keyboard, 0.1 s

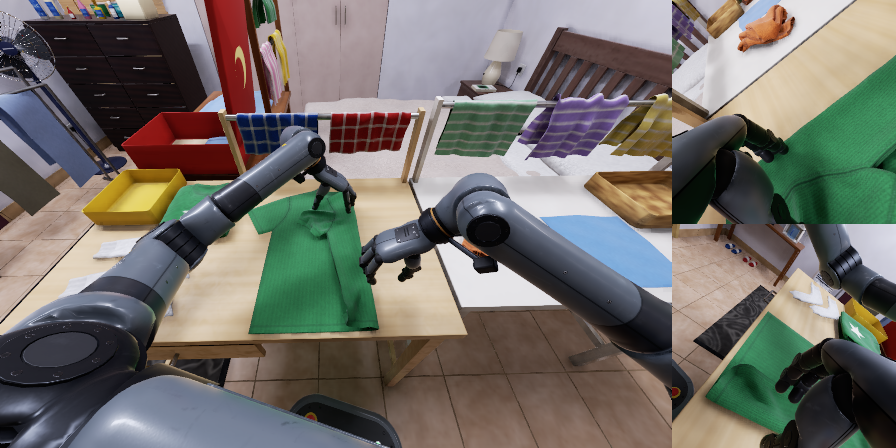R 107 421 246, -1 100 -2, -100 -1 4, 44, tips 16 17 124, 26 77 125, 6 77 125, -15 77 121. L -12 480 522, -12 99 -1, -99 -12 -9, 88, tips 17 5 124, 28 -99 126, 6 -102 125, -17 -101 121. Base. Head 15 47. Camera 1304, 0 73 68, 100 0 0

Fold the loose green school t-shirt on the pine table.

R> a1 f3 x1 L> d1 r3 w1 x18 thumb 0 2 -1 middle 0 2 0 ring 0 2 0
